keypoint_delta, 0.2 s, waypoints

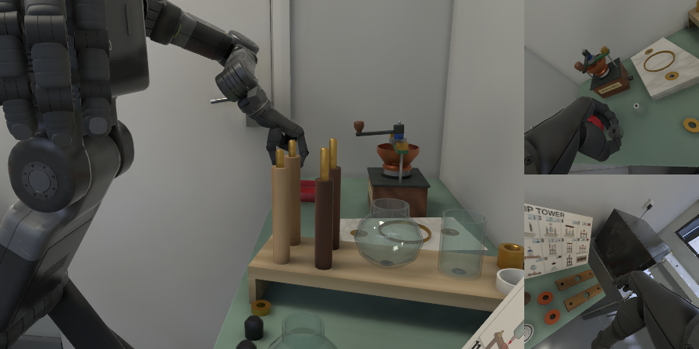R -111 28 278, 0 100 0, 36 0 -93, 96, tips 15 -12 123, 21 106 124, 4 106 125, -13 107 122, -28 104 102. L 50 251 979, 1 100 -1, -98 0 -21, 19, tips 14 -29 124, 24 -64 125, 6 -63 125, -11 -43 56, -22 -42 51. Base. Camera 377, -1 26 96, 100 3 0

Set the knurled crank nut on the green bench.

R500501500500499500500499500 L500559500516501500484501501t502485496i498509497m500506498r500500500l501501500 B500500500
